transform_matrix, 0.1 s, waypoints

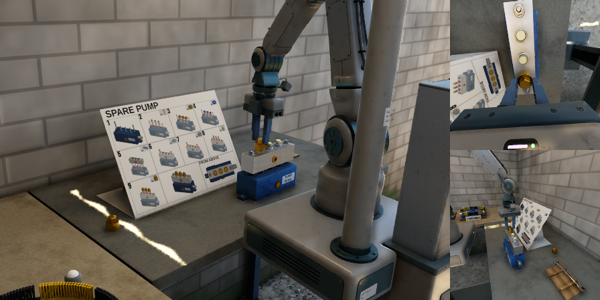R 415 -48 175, 0 3 -100, -99 -12 0, 28. Base. Camera -537 845 587, 74 -59 -33, -61 -79 4
matrix: 0.122 -0.992 -0.004 0.415 -0.992 -0.123 0.030 -0.048 -0.030 0.001 -1.000 0.175; gripper: 0.028
base: 0.000 0.000 0.000

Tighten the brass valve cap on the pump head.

matrix: 0.123 -0.992 0.000 0.415 -0.992 -0.123 0.005 -0.047 -0.005 -0.001 -1.000 0.175
base: 0.000 0.000 0.001
